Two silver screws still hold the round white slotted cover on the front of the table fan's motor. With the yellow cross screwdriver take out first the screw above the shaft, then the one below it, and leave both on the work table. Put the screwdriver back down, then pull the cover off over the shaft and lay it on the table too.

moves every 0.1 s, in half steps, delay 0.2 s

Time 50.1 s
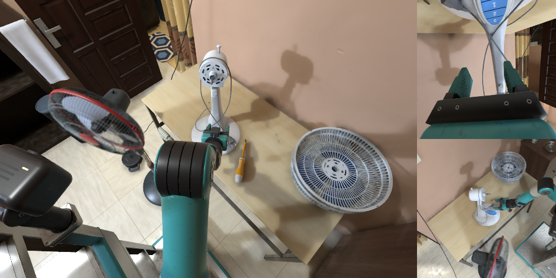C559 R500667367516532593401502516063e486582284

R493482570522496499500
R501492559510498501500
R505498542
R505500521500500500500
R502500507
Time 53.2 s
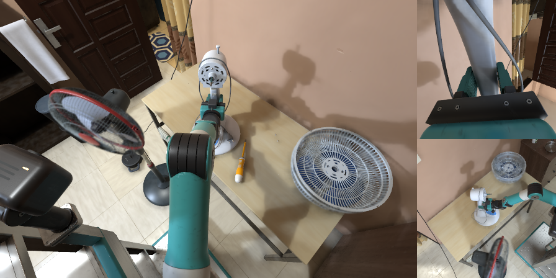C559 R500660397513516598401500513039e487594296

hold
hold
hold
hold
hold
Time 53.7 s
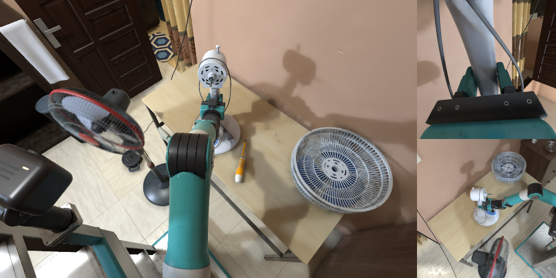C559 R499660397513515598401500513039e487594296

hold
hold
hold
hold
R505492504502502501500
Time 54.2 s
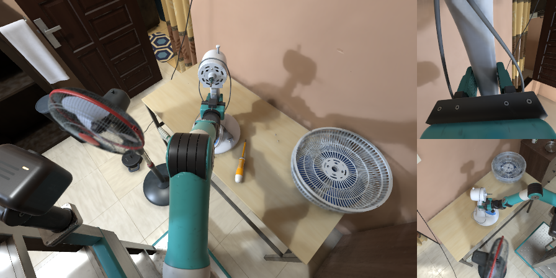C559 R500660397513515598401500513039e487594296

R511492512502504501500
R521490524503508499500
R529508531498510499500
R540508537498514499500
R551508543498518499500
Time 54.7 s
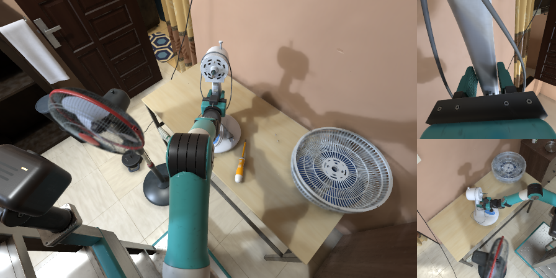C559 R502657402517513598401500517045e487597298

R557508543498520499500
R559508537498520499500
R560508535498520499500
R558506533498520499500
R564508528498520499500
